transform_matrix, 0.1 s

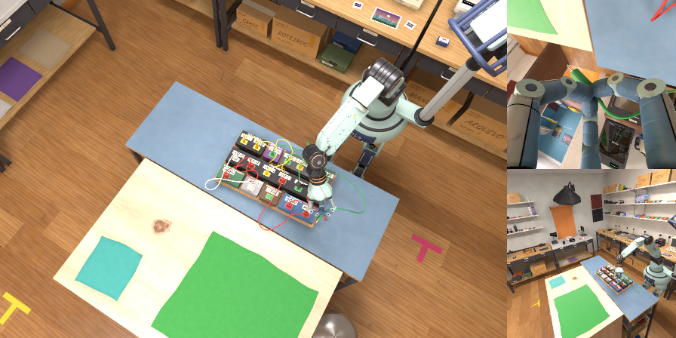R 591 17 195, 41 49 -77, -83 56 -8, 0, tips 0 -7 130, 9 3 134, -8 3 134. Base. Camera 1089 -24 1626, -34 -18 -92, -51 86 2
matrix: -0.389 -0.826 0.408 0.591 -0.669 0.558 0.491 0.017 -0.633 -0.082 -0.770 0.195; gripper: 0.000; thumb: 0.000 -0.007 0.130; index: 0.009 0.003 0.134; middle: -0.008 0.003 0.134
base: 0.000 0.000 0.000

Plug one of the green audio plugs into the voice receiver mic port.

matrix: -0.517 -0.756 0.402 0.591 -0.569 0.654 0.498 -0.008 -0.639 0.028 -0.768 0.201; gripper: 0.018; thumb: 0.000 0.009 0.118; index: -0.018 -0.010 0.105; middle: 0.019 -0.011 0.105
